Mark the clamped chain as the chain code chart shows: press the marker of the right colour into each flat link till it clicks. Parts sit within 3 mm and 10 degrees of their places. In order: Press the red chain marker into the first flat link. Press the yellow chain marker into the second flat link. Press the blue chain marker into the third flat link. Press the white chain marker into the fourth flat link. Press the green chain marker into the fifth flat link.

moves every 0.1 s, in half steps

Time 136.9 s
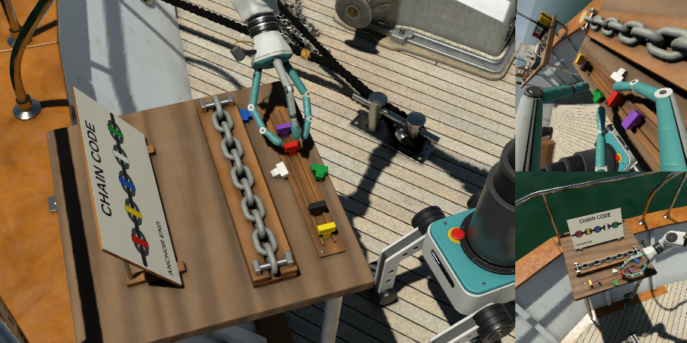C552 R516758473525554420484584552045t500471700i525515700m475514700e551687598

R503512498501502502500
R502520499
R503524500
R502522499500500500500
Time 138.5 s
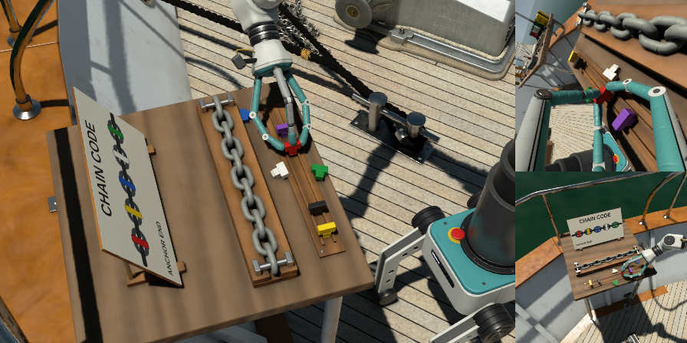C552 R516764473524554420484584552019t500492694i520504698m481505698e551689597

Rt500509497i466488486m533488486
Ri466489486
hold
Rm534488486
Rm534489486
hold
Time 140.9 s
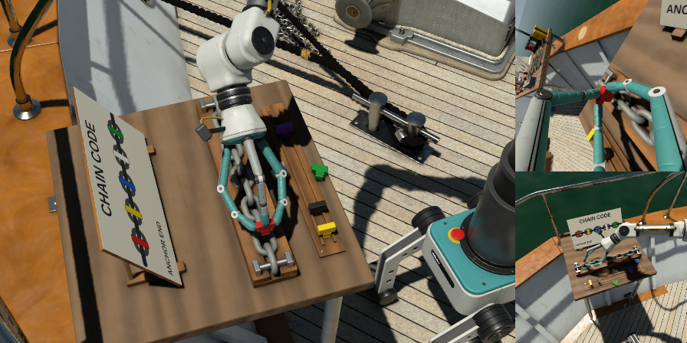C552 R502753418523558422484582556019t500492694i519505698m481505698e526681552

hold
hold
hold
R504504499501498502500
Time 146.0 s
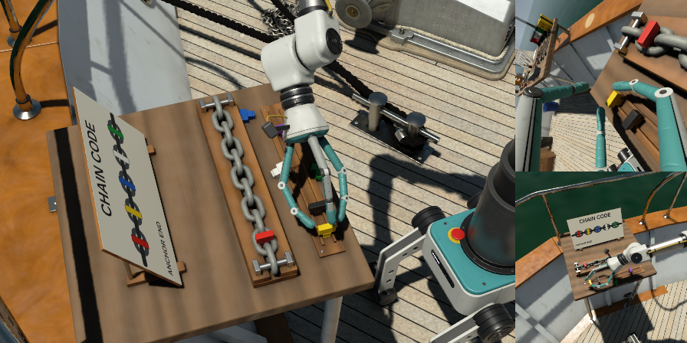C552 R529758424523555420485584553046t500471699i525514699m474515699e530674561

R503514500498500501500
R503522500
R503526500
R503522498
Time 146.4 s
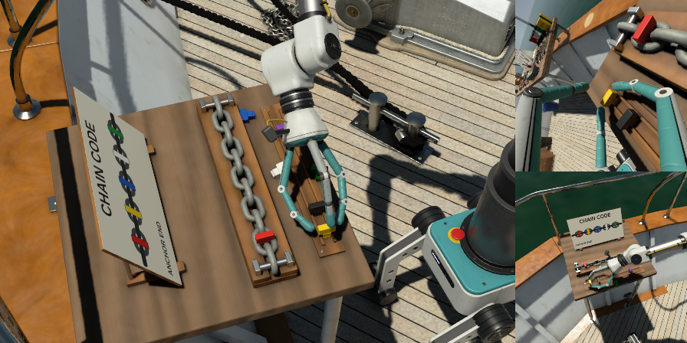C552 R529762425523554419485584552046t500471699i525514699m474515699e529676561

R503518498
hold
hold
R503500498500500500500
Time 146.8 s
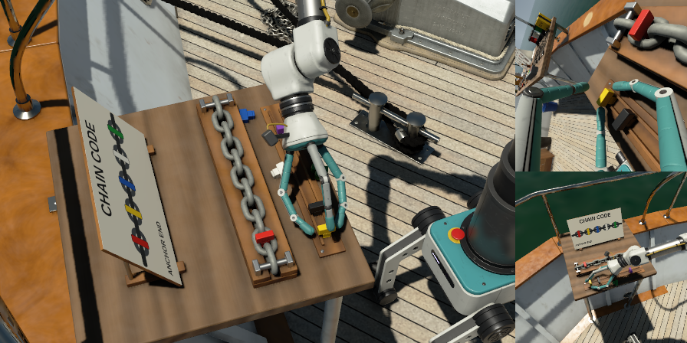C552 R529764425523554419485584552046t500471699i525514699m474515699e529678561

Rt500502500i498499500m502499500
Rt500508500i493497500m507497500
Rt500511500i490495500m510495500
R503498500t500506500i496498500m505497500
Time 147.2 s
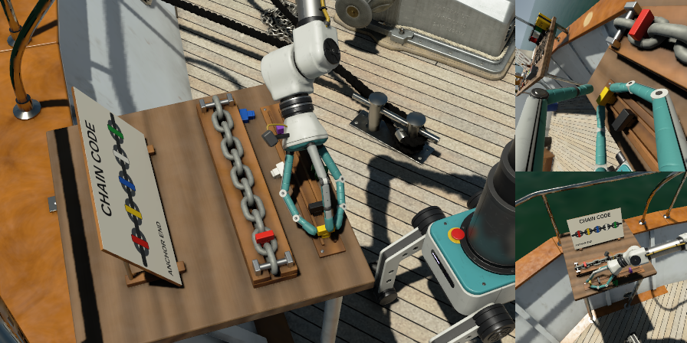C552 R529764424523554419485584552032t500480699i521511700m479511700e529678561

Rt500502498i493496497m507496497
Rt500510496i481490493m518490493
Rt500519492i470484487m530484487
Rt500518493i468485486m532485487
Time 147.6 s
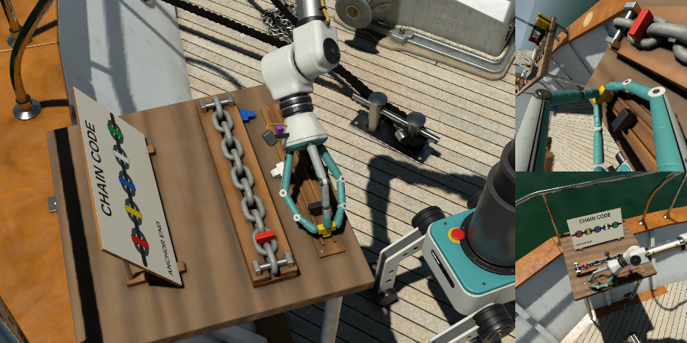C552 R529764425523554419485584552020t500491694i519504698m480505698e529679561

R503498498m532488487
Rt500509497i468489487
hold
Rm532489487
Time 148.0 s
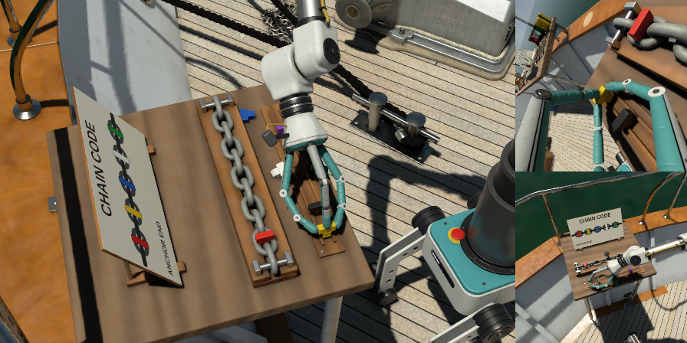C552 R529764425523554419485584552020t500491694i519504698m480505698e529679561

Ri468490487
hold
Rm533489487
hold
Ri467490487
R502496499
R492484503
R475470510i467491486m533490486
R444456519499500498500
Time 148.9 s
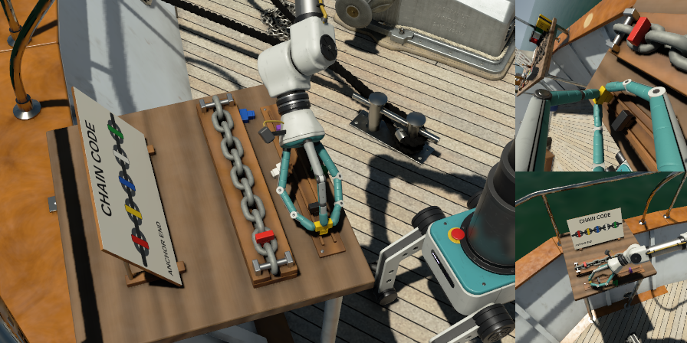C552 R527762425523554419485584552020t500491694i519504698m480505698e529679562

R414450529e512534539
R387446538t500508497
R374446543497500500500m534490486
R378456542
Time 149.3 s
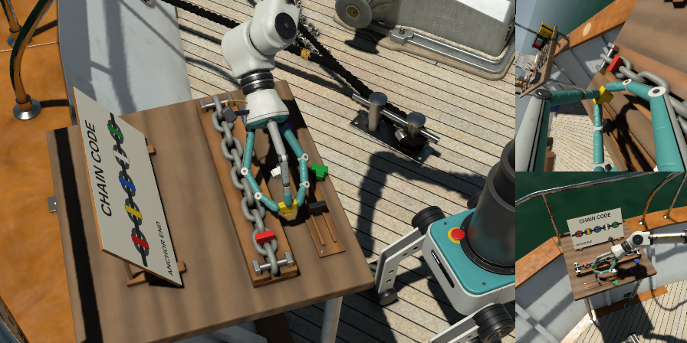C552 R509754431523553419485584551020t500491694i519504698m480505698e531683567

R394472537497500500500i466492486
R426492525
R456506515m534491486
R481510505
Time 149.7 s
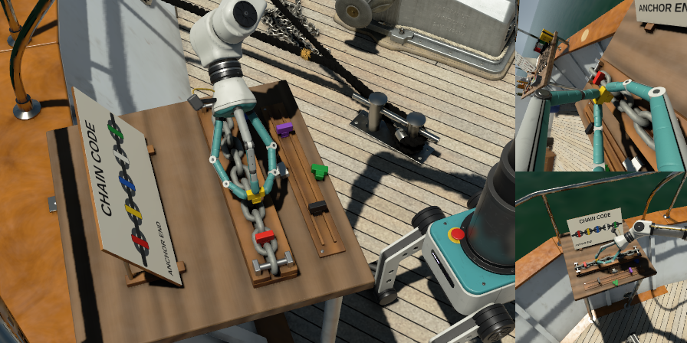C552 R497753436523553418485585550020t500491694i519505698m480505698e531688567

R493504501500500500500
hold
hold
Rm535491486
Rt500508498
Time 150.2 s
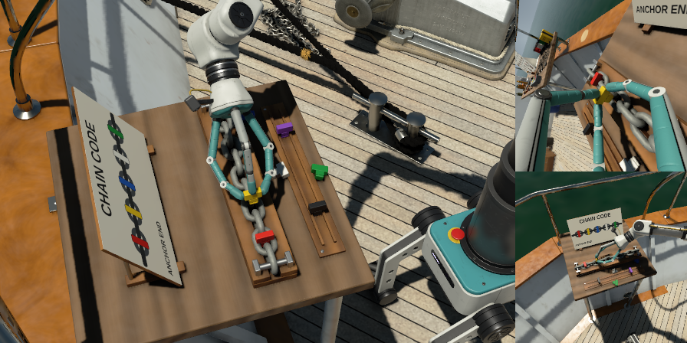C552 R496753436523552418486585550020t500491694i519505698m480505698e531688566

R504500499
R504504499500500503500i465492486
R503512500498498504500m535491486
R503518500i465493486
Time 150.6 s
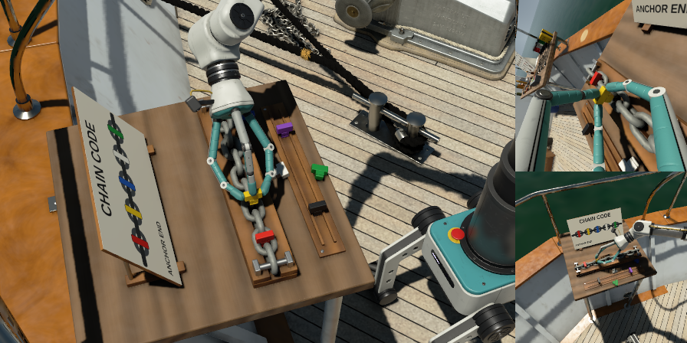C552 R497754436523552418485585550020t500491695i519505698m480506698e531689566

R503524500t500507497
R502528499e498512494
R503530500501500502500i465492486e497514492
R501530502e498514494
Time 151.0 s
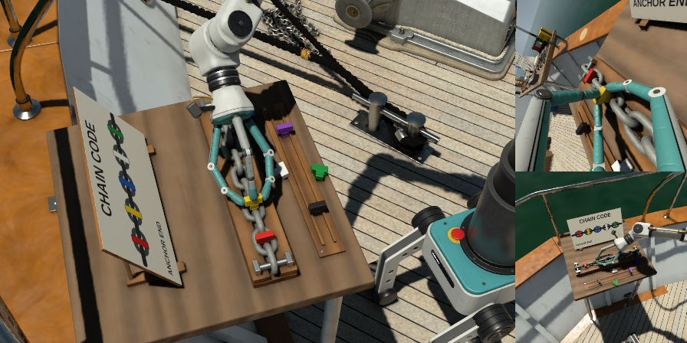C552 R497759436523552418484585550019t500491694i519505698m480505698e531691566

R501528504
R502530506m536492485
R500534510t500507498
R500540510
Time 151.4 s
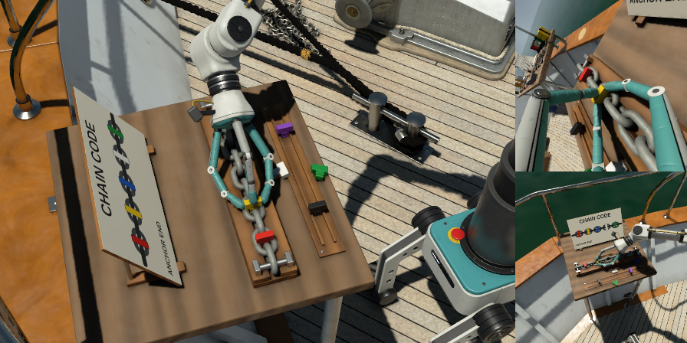C552 R496761436523552418483585549021t500487695i519502697m480503697e531693565

R500542510
R500540510t500516494i469493488m531493489
hold
R502534506
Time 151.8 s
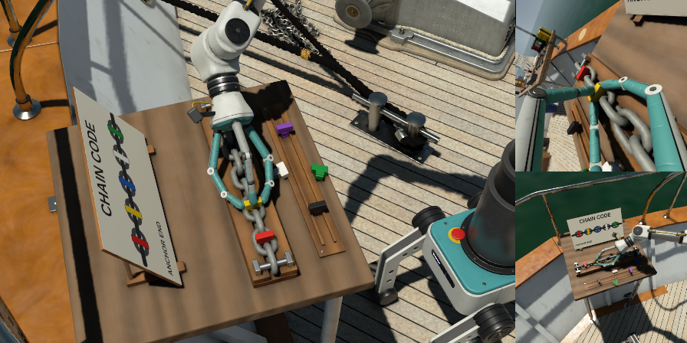C552 R496763437523551417483586548026t500481696i519496697m480496696e531695565

hold
hold
R504518502t500511497i485497495m515497495
R506504498t500501500i500500501m500500501
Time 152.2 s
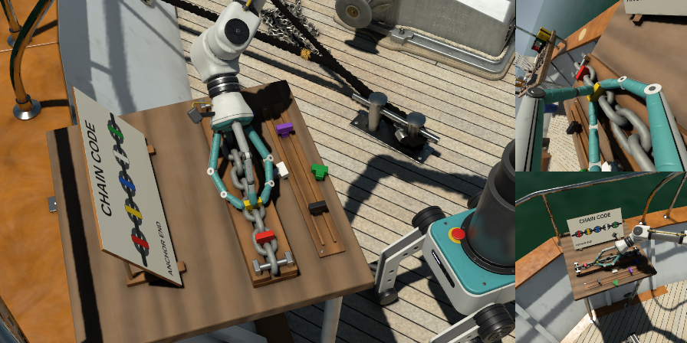C552 R496763437523551417483586548029t500479696i519494696m480495696e531695565

R506492495t500499500i501501500m499501500
R507482489i501503500m499502500
R509476488t500499500i501503500m499503500
R507472489i501502500m498502500
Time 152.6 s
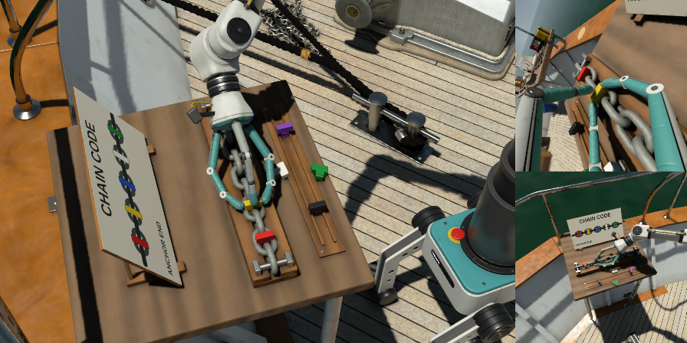C552 R496761436523552418484585550032t500478696i522497697m477497696e531693565

R506470495t500499500i501501500
R504472499t500501500
R503480500t500502500i501501500m499501500
Rt500499502i503509502m499509502
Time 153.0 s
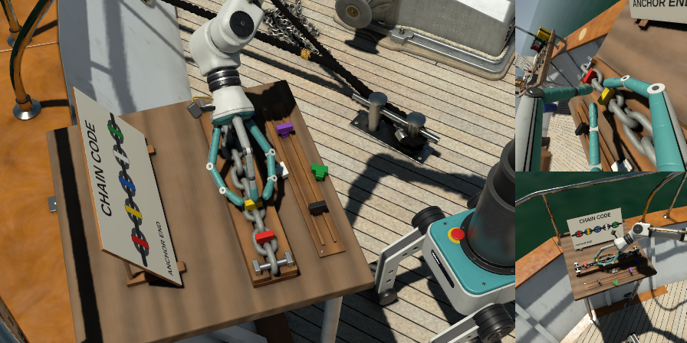C552 R496758436523553418483585550033t500478696i523498697m476499697e531691566

Rt500496503i502513502m499512503
Rt500495502i501512501m499511502
Rt500496501i500507501m500507501
hold
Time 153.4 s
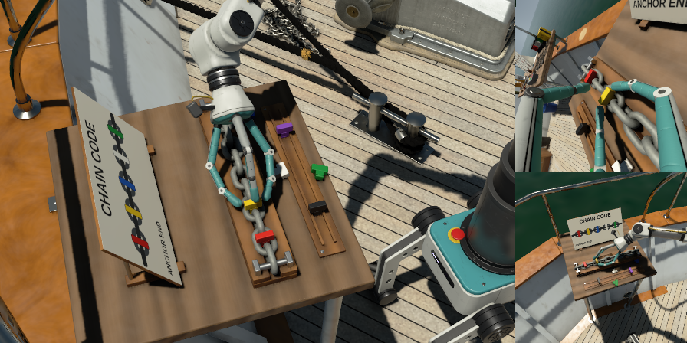C552 R496758436523553418483585550042t500472699i524513699m476513699e531691566

R502496499i500502500m500502500
R503488500501498507500i500501500e500492500
R504474505500492516500t500502500i497499500m502499500e503482508
R504448515499484534500t500504500i496498500m504498500
R504422522500476551500i496498500
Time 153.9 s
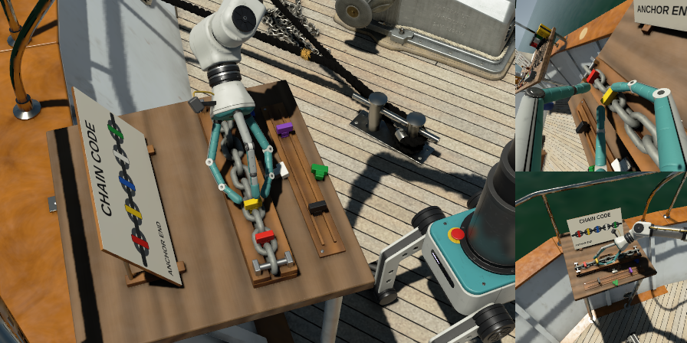C552 R497755437522554419476584549038t500474699i522512699m477512699e531688567

R505404529501468566500t500504500i497498500m504499500
R506396533501462576500i495497499m505498499
R507408535503458579500t500512497i485491495m515491495e523452543
R506430536505456580500t500502500i497499500m502498500e522462538
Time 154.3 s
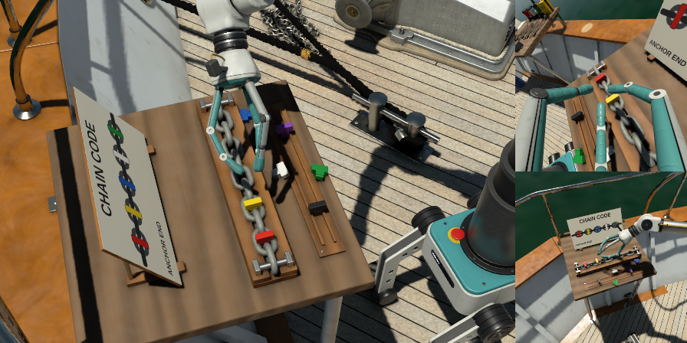C552 R496740442515561422438567541021t500481698i514508698m486508697e535680574

R506462536506454579500t500497501i505503502m495503502e521478537
R506488536508452578500m492505503e518488529
R506506536509450577500
R506512536512448577500
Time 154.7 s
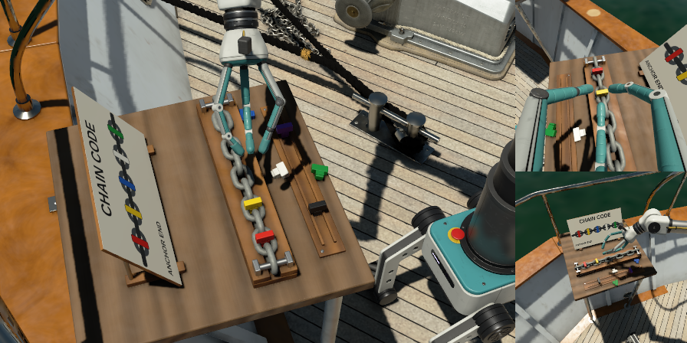C552 R496737448506569428408532523030t500478699i518511699m482511699e538676579

R506514536514448576500
R506516536515446574500
R504518535518446572500
R507518535520444571500
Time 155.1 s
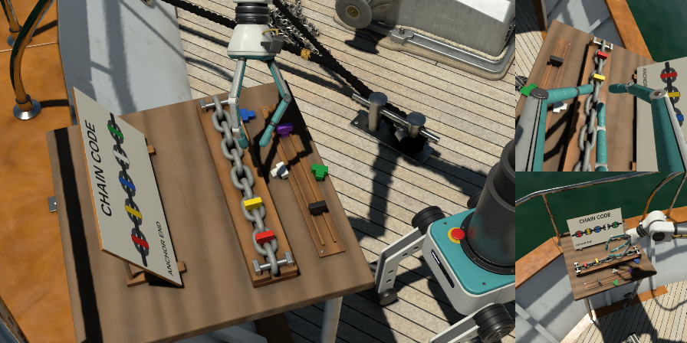C552 R496740455496575434400491496030t500478699i518511700m482511699e540677584

R507518535522444570500e516502523
R507516535523442568500e517500525
R507516535525442567500e515496519
R506518533529440566500
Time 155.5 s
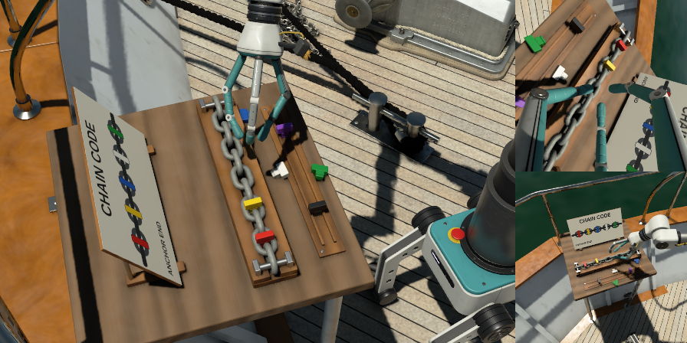C552 R496744461487579441417459464030t500478699i518511700m482511699e543677587

R504518535531440565500
R506518536532440564500
R507518535533440561500
R507518535534440560500
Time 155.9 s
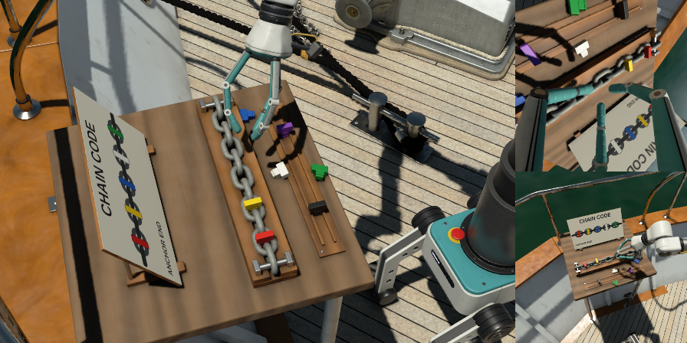C552 R496747467476582448451444433030t500478699i518511700m482511699e545677590

R507520535537438557500
R506520533540438558500
R504520535542438556500e511500514
R507518535545438554500
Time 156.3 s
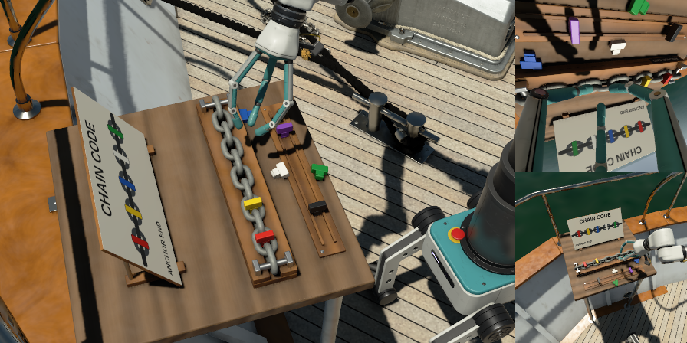C552 R496751473466583456495452413030t500478699i518511700m482511699e546678592

R506518536546440553500
R506518536548440551500
R504520535549440550500
R506520533551438546500
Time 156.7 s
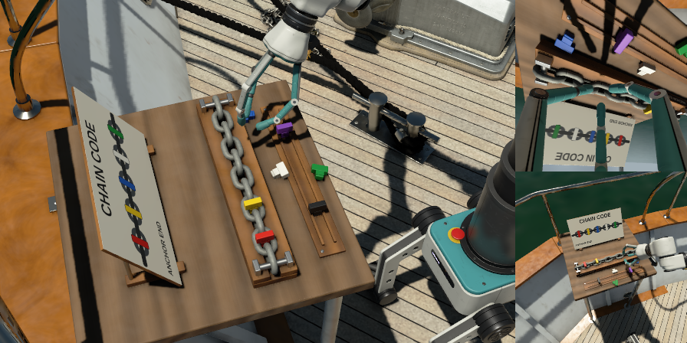C552 R495754480456582464535479409030t500478699i518511700m482511699e547678593

R506520533553440545500
R506520533555440544500
R507520535559440543500e503516508
R507520535561440542500e505528509
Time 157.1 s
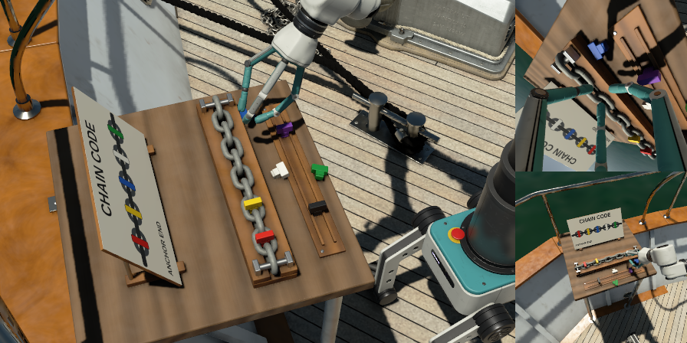C552 R495757486447580472564516425030t500478699i518511700m482511699e547679593

R504520535562442540500e503532508
R504520535562444537500e505536509
R504520535564444536500e504534505
R506522533566446535500e502536503
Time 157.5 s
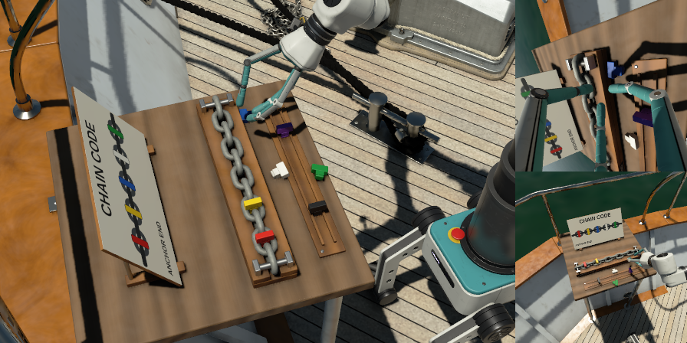C552 R495761492438576481576551459030t500478699i518511700m482511699e547684594

R505520532565448531500e504536505
R505518529559454527500e505538503
R504514525547464521500e509534508
R504508518535474516500e508526507
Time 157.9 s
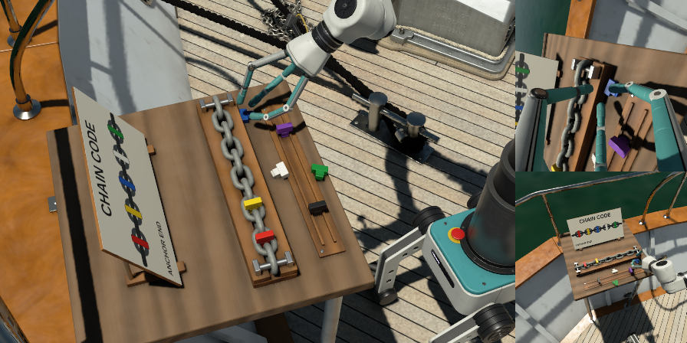C552 R495764498431571488572569498030t500478699i518511700m482511699e548690594

R503504510
hold
R503498500504498502500
hold
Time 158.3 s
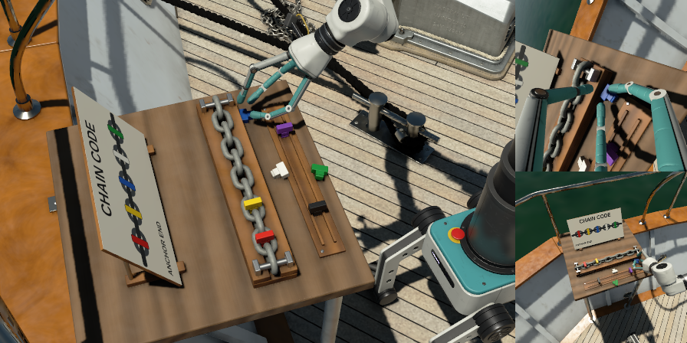C552 R495764499429570490569572509030t500478699i518511700m482511699e548691594

hold
hold
R503506498501498502500
R503514498
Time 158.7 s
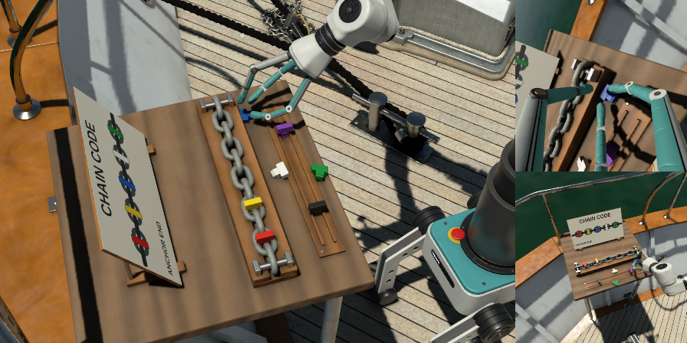C552 R495765499429569490569572510030t500478699i518511700m482511699e548692594

R504522499
R503524500500498500500
R502520499
R502516499
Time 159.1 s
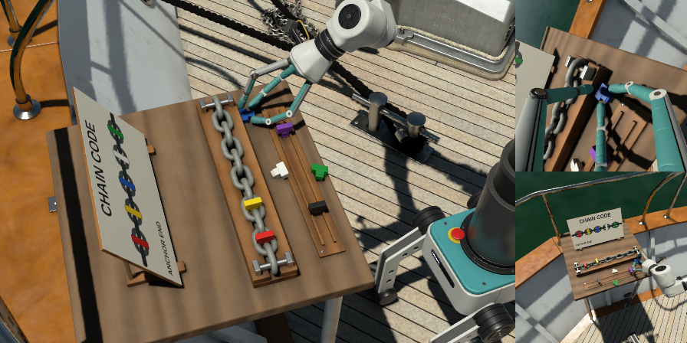C552 R495769499429569489569572511030t500478699i518511700m482511699e548693594

hold
hold
hold
Rt500502500i498499500m502499500
R502498499t500504500i496498500m504498500
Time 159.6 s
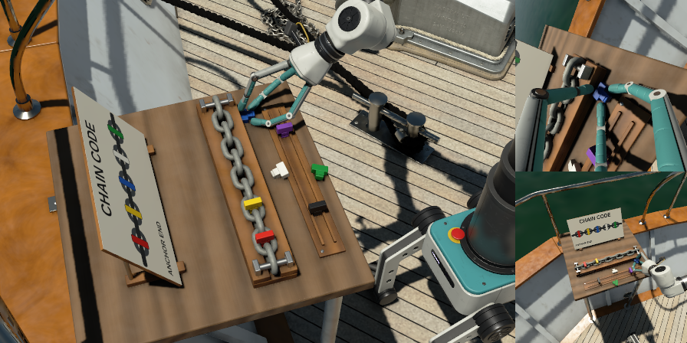C552 R495770499429570489569572511028t500479699i517510700m483510699e548694593

Rt500504500i496497500m504498500
Rt500504500i496497500m504498500
Rt500504500i496498500m504498500
Rt500504500m503498500
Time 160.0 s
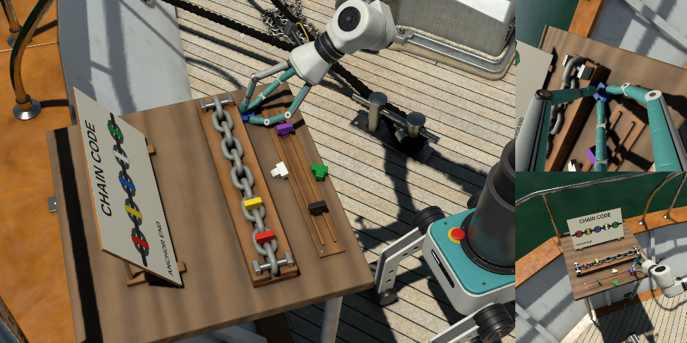C552 R495770499429570489569572511017t500485699i513507700m487508700e548694593

Rt500501499i496498498m504498498
Rt500504498i491495496m509495496
Rt500508497i486493494m514493494
R503498498i486494495m514493495
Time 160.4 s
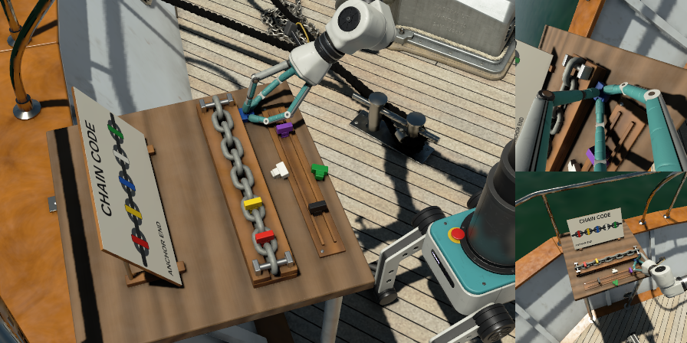C552 R495770499429570489569572511009t500492697i512503698m488504698e548694594

hold
hold
R502498499m513496496
hold
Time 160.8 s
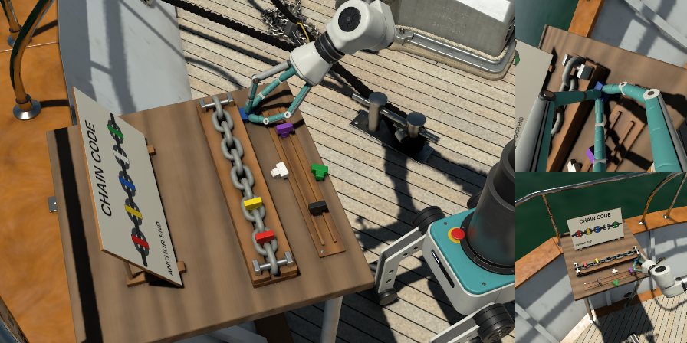C552 R495770499429570489569572511008t500493696i512502698m488504698e548694593

hold
hold
R502486499
R502472499
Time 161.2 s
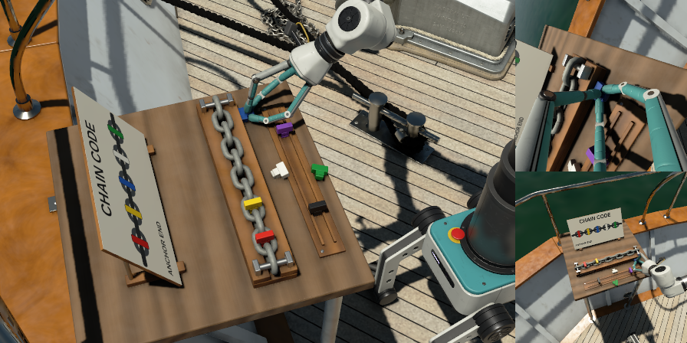C552 R495769499429570489569572511008t500493696i512502698m488504698e548694594

R502446499
R499424498
R482418496
R458424495e505462506
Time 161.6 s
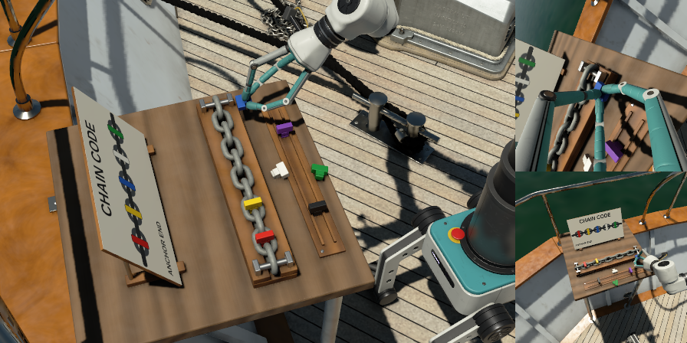C552 R494759499429569489569572511008t500494696i512501698m488504698e549690595

R423440492e498466497
R389458488e489468489
R362482486e480482478
R348502484e471490467
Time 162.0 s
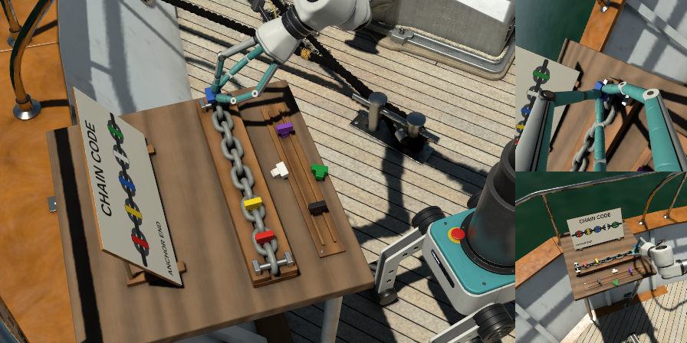C552 R476753497429570489569572511008t500494696i512501698m488504698e547685593

R346528486498500501500e467502458
R358550487m513497495e463512450
R385568489
R415572493
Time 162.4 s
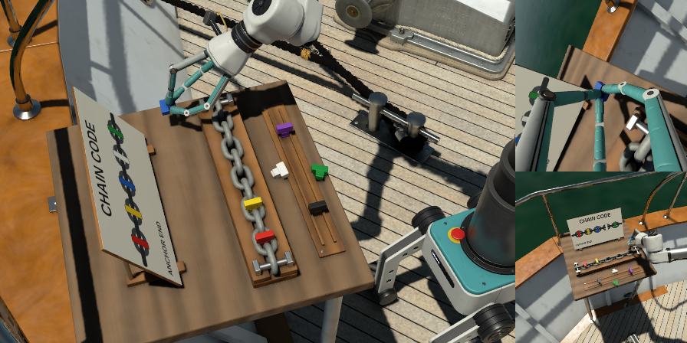C552 R454761496429570489569572510008t500494696i512501698m488504698e541686585

R451564495
R478546497i490498497m510498497
R493528498i497499499m503499499
Rt500499500i500501500m499500500
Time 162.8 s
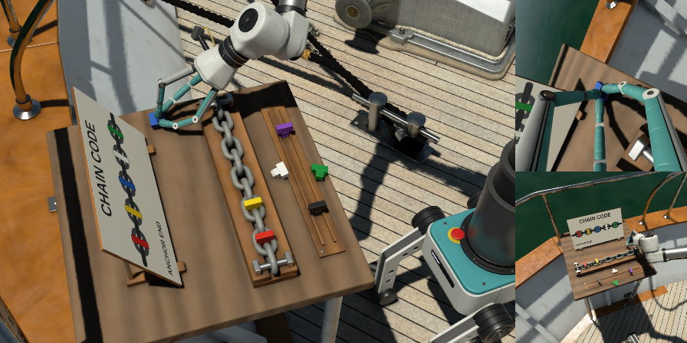C552 R450769495429570489569572510009t500494696i513501698m488504698e539690582

R502502499t500498500i501501500m499501500
R502492499t500497500i501501500m499501500
Rt500497500i502501500m499501500
Rt500493501i505504500m496503500
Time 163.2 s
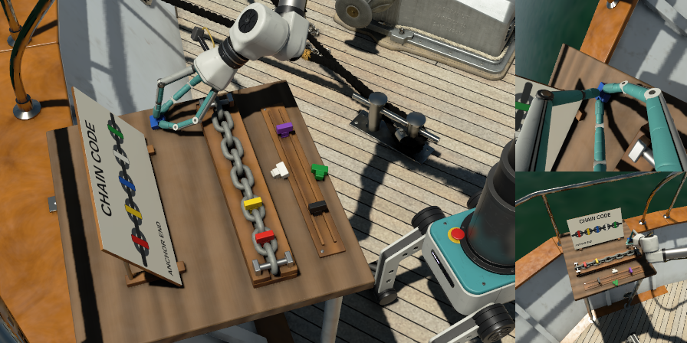C552 R449769495429569488569572510014t500490696i515502698m486505698e539690582

Rt500486502i509509500m490507500
Rt500484503i509510501m490508501
Rt500488502i506508501m493506501
Ri503504501
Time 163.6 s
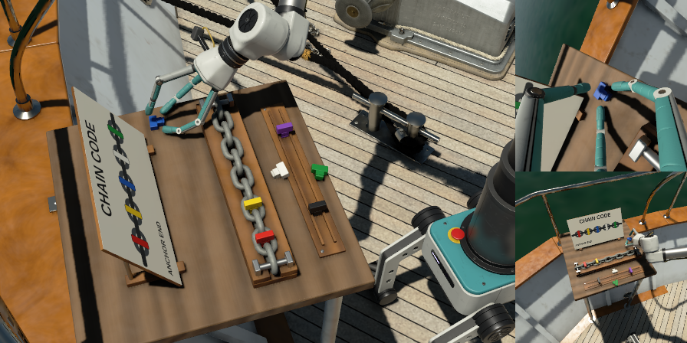C552 R449769495429569489569572510043t500472699i524513699m475513699e539690582

hold
Rt500499500
hold
R499496498502500493500m500501500
R493494498504500482500
R482492496509500463500
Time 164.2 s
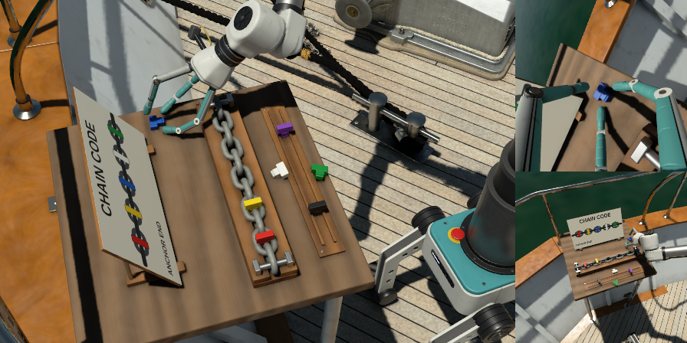C552 R449769495432573489572568511045t500471699i525514700m475515699e538689581

R471490495512498445500
R461486492516498429500e453444402
R459484489514498420500e446458370
R465486484512498422500e446484350
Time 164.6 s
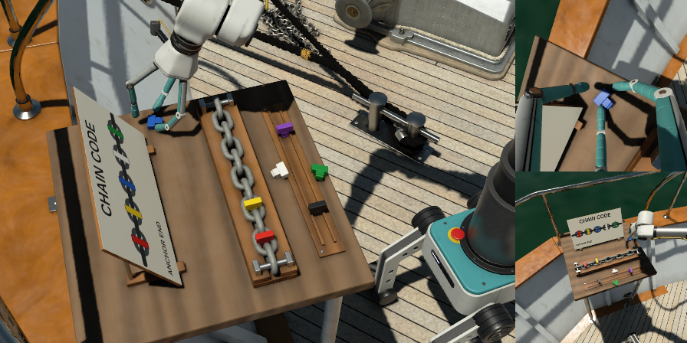C552 R444769496463593496591537516045t500471699i525514700m475515699e532681568

R472488481509496427500e450502333
R485498481506496442500e462518347
R492506486504496459500t500501500i499500500m501499500e475522375
R499510493503498478500t500506500i494497500m506497500
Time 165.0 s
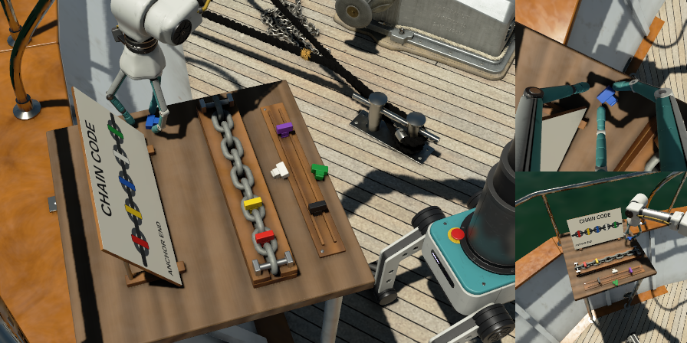C552 R442770494493600499598507519044t500472699i525514700m476514699e525681545

R503506498501500489500t500511500i489494500m510494500
Rt500503500i499499500m501499500
Rt500508498i490494497m510494497
Rt500515494i478488491m522488491
